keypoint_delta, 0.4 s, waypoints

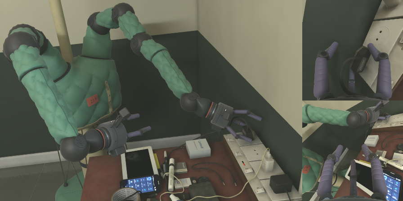R -85 486 804, 66 23 72, 74 -4 -67, 56. L 311 583 879, 87 39 -30, -46 46 -75, 81. Camera 1427, -4 44 90, 100 10 0

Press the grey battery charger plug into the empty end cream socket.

R500500500500500500500499500 L498511502504497506495507491
